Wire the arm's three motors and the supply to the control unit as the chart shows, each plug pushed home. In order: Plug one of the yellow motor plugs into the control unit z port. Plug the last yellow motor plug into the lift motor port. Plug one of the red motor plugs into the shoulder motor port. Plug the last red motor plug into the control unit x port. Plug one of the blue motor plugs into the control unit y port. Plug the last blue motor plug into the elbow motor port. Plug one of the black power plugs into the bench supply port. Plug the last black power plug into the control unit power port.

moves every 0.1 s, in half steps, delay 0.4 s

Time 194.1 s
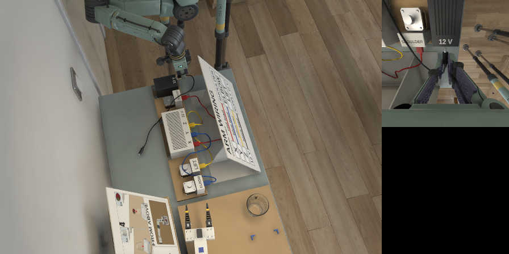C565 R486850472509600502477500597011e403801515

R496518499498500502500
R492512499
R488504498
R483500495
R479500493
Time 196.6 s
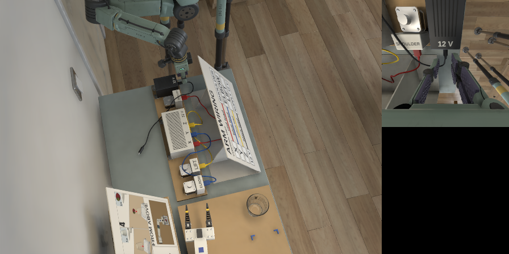C565 R483849471509600502477500597027e402800518

R455494400499456504500e519484458
R453496398497456505500e523480458
R452498396495456505500e524494451
R453502400495456505500e524508447
R453510398495454505500e526510447
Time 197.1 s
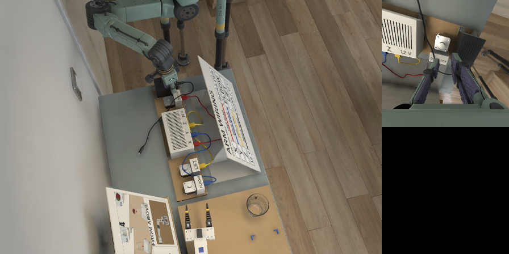C565 R471843449507600505447500585027e405802510

R453518398493454505500e529492455
R455530402493456505500e529496457
R456536408493458505500e527512455
R462538419494462503500e523522458
R469532434494468503500
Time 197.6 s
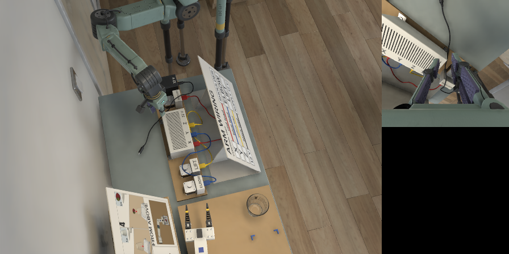C565 R459844423503600504418500557027e412801497

R481522459496480503500
R490512479496490503500
R497506492
hold
hold
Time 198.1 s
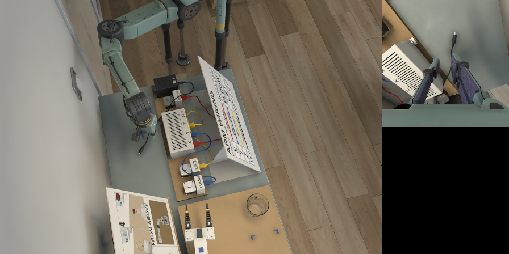C565 R451852404501600501405500530027e418805487

hold
hold
R487522496500508500500
R474546492500516500500
R468562489500522500500e492524503
R470558491500520500500
